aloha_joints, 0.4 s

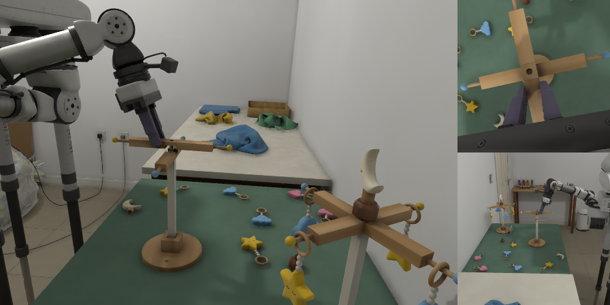R joints 90 97 -62 123 -77 92 27, 629 -163 278, 34 5 -94, 17 -99 0, 21. Torso joints 576. Base. Camera 913 -747 456, -21 93 -30, 97 23 5
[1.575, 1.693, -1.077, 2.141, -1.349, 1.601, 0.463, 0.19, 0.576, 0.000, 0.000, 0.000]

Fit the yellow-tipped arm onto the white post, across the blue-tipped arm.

[1.576, 1.686, -1.088, 2.144, -1.359, 1.596, 0.461, 0.00, 0.576, 0.000, 0.000, 0.000]
